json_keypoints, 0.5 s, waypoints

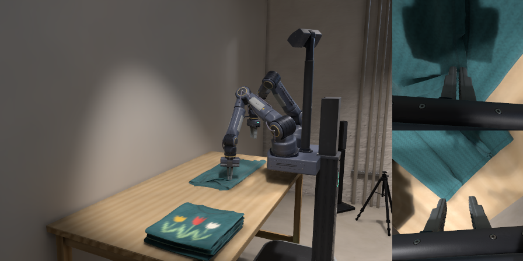R 369 -219 192, 0 0 -100, 77 -64 0, 34. L 346 263 21, 0 0 -100, -94 -35 0, 4. Base. Camera -375 2023 604, 47 -87 -16, -88 -47 0
{"right": {"points": [368.9, -218.6, 312.2, 348.3, -201.3, 192.1, 389.9, -236.0, 192.2]}, "left": {"points": [346.2, 263.3, 141.2, 335.0, 258.7, 21.3, 357.4, 267.0, 21.2]}, "base": [0.0, 0.0, 0.000]}

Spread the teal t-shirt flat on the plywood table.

{"right": {"points": [369.0, -218.7, 312.1, 348.4, -201.3, 192.1, 390.0, -236.1, 192.2]}, "left": {"points": [339.5, 262.8, 146.9, 326.8, 257.7, 27.0, 352.2, 267.1, 26.9]}, "base": [0.2, 0.0, 0.000]}
